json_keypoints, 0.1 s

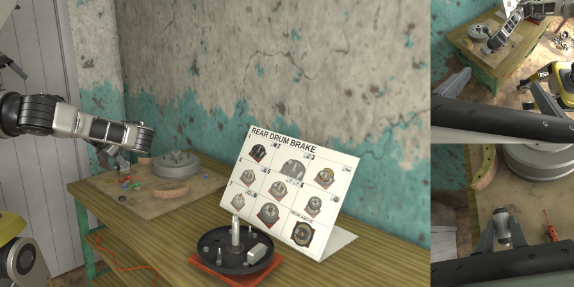R 499 -225 52, 44 -34 -83, -61 -79 0, 26. L 411 123 389, -7 -77 -64, -98 16 -9, 110. Base. Camera -825 -841 631, 93 17 -34, 18 -98 -2
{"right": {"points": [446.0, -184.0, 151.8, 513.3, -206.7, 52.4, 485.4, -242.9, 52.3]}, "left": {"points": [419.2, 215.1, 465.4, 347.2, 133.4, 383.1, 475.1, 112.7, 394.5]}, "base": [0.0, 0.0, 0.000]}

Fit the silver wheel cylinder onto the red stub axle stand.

{"right": {"points": [446.1, -184.0, 152.9, 510.3, -210.6, 53.4, 488.4, -239.0, 53.3]}, "left": {"points": [418.9, 215.4, 465.5, 346.9, 133.6, 383.2, 474.8, 113.0, 394.6]}}
